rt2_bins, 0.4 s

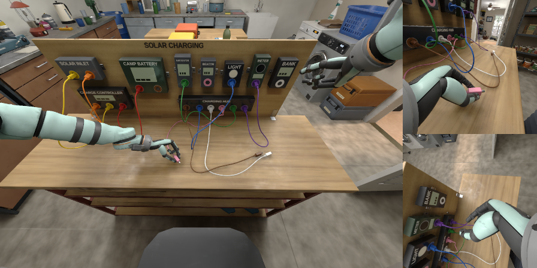R 495 -283 330, 72 53 -45, -1 -64 -77, 11, tips 13 23 104, 13 56 105, 5 37 62. L 416 100 32, -49 -57 -66, -76 65 0, 2, tips 13 -28 104, 13 -47 105, 6 -37 57. Base. Head 0 42. Camera 141 0 506, 65 0 -76, 0 -100 0

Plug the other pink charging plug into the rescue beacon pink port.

0 128 128 128 128 128 128 221 128 128 128 128 128 128 128 128 128 147 149 180 183 81 122 255 129 122 126 129 134 126 128 128 127 128 128 128 128 128
